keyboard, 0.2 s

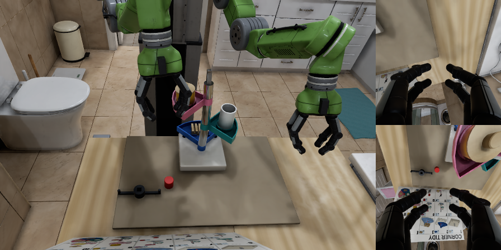R -28 384 455, 12 96 -24, 97 -6 22, 45, tips 18 -30 147, 18 31 147, -18 30 146, -18 -30 147. L 336 449 425, 11 94 -32, 97 -17 -15, 29, tips 18 23 147, 18 -22 146, -18 -22 147, -18 23 147. Base. Camera 1497, 5 68 73, 100 -7 0

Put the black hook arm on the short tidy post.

R> a21 f37 s18 e8 j1
